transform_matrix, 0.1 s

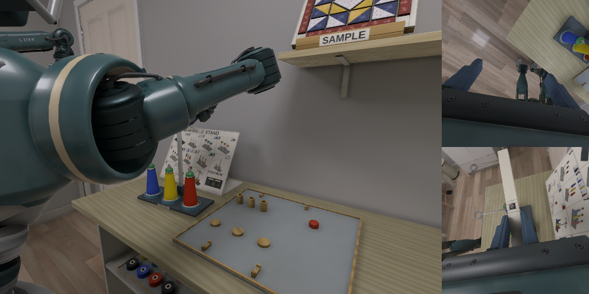R 583 -117 1117, 16 75 -64, 94 -31 -12, 20. L 494 308 1231, 0 0 -100, 0 -100 0, 110. Base. Camera -224 -430 1217, 96 20 -22, 20 -98 -1
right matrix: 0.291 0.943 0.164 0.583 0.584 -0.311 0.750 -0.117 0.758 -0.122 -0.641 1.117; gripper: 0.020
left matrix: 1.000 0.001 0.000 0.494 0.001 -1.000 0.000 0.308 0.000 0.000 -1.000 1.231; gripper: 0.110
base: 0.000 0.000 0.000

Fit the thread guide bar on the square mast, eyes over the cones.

right matrix: 0.247 0.947 0.204 0.581 0.665 -0.319 0.675 -0.114 0.705 -0.031 -0.709 1.117; gripper: 0.000
